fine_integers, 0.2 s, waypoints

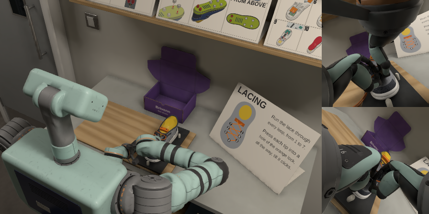R 444 -3 81, 13 6 -99, 98 11 13, 0, tips 15 31 90, 16 43 91, 5 37 57. L 443 13 83, 48 -45 -75, -87 -19 -45, 0, tips 13 -31 90, 16 -46 92, 5 -38 52. Base. Camera -366 -492 1150, 66 37 -65, 49 -87 0
44426,-332,8138,20509,23009,2051,0,1460,3124,9004,1597,4286,9148,523,3671,5669,44278,1255,8264,-21520,19995,-11045,0,1344,-3096,9013,1644,-4561,9189,538,-3762,5213,0,0,0

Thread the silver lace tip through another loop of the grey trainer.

44353,-448,8175,20582,23089,1989,0,1466,3343,8878,1601,4110,9029,516,3664,5677,44282,1216,8257,-21515,19995,-11033,399,1395,-2699,9012,1594,-5068,9189,535,-3770,5302,25,-98,10
